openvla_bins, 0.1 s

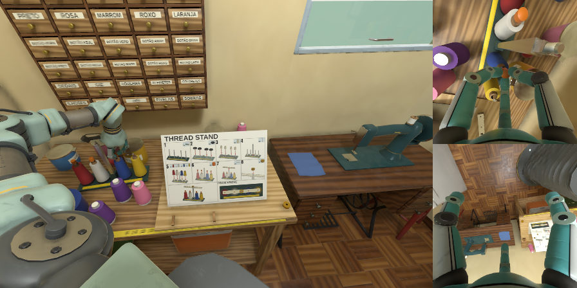R 455 113 71, 0 77 64, -82 -36 43, 142, tips 0 -82 147, 71 41 147, -71 41 147. L -436 40 778, -32 64 70, -82 -56 14, 11, tips 0 15 147, 12 -6 146, -10 -6 146. Base. Camera 1538, 0 -76 -65

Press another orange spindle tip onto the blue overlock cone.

128 128 128 128 128 128 255 128 128 128 128 128 128 128 128 128 128 128 128 128 128 128 0 128 128 128 128 128 128 128 128 128 128 128 128
